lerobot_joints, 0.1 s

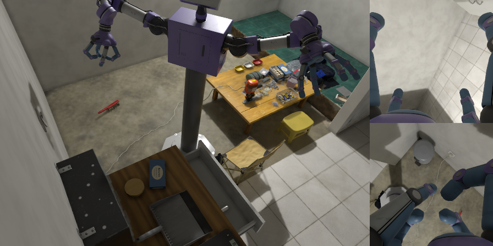R joints 26 102 129 -113 101 -44, 468 -407 502, 43 -2 -90, -56 -79 -26, 12, tips 0 1 178, 33 0 134, 0 32 135, -33 0 135. L joints 38 112 106 -141 103 -90, 466 696 773, 60 62 -50, 58 -77 -27, 195, tips 0 110 179, 110 0 179, 0 -110 179, -110 0 179. Camera 1441 464 1443, -62 -22 -75, -39 92 5
{"right_j1.pos": 26.0, "right_j2.pos": 101.7, "right_j3.pos": 129.3, "right_j4.pos": -112.6, "right_j5.pos": 100.5, "right_j6.pos": -44.2, "right_grip.pos": 6, "right_thumb_x.pos": 0.0, "right_thumb_y.pos": 1.2, "right_thumb_z.pos": 177.9, "right_index_x.pos": 32.9, "right_index_y.pos": 0.1, "right_index_z.pos": 134.5, "right_middle_x.pos": 0.2, "right_middle_y.pos": 32.5, "right_middle_z.pos": 134.6, "right_ring_x.pos": -32.8, "right_ring_y.pos": 0.2, "right_ring_z.pos": 135.0, "left_j1.pos": 38.4, "left_j2.pos": 112.0, "left_j3.pos": 106.3, "left_j4.pos": -141.4, "left_j5.pos": 103.4, "left_j6.pos": -89.9, "left_grip.pos": 100, "left_thumb_x.pos": 0.0, "left_thumb_y.pos": 109.8, "left_thumb_z.pos": 178.8, "left_index_x.pos": 109.9, "left_index_y.pos": 0.0, "left_index_z.pos": 178.8, "left_middle_x.pos": 0.0, "left_middle_y.pos": -109.9, "left_middle_z.pos": 178.8, "left_ring_x.pos": -109.9, "left_ring_y.pos": 0.0, "left_ring_z.pos": 178.8}

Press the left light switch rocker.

{"right_j1.pos": 25.9, "right_j2.pos": 101.5, "right_j3.pos": 129.2, "right_j4.pos": -112.7, "right_j5.pos": 100.1, "right_j6.pos": -44.0, "right_grip.pos": 8, "right_thumb_x.pos": 0.0, "right_thumb_y.pos": -0.3, "right_thumb_z.pos": 178.6, "right_index_x.pos": 34.3, "right_index_y.pos": -0.1, "right_index_z.pos": 132.3, "right_middle_x.pos": 0.1, "right_middle_y.pos": 33.6, "right_middle_z.pos": 132.5, "right_ring_x.pos": -34.5, "right_ring_y.pos": 0.0, "right_ring_z.pos": 132.3, "left_j1.pos": 38.3, "left_j2.pos": 111.8, "left_j3.pos": 106.2, "left_j4.pos": -141.1, "left_j5.pos": 103.0, "left_j6.pos": -89.8, "left_grip.pos": 100, "left_thumb_x.pos": 0.0, "left_thumb_y.pos": 103.3, "left_thumb_z.pos": 178.8, "left_index_x.pos": 103.4, "left_index_y.pos": 0.0, "left_index_z.pos": 178.8, "left_middle_x.pos": 0.0, "left_middle_y.pos": -103.4, "left_middle_z.pos": 178.8, "left_ring_x.pos": -103.4, "left_ring_y.pos": 0.0, "left_ring_z.pos": 178.8}
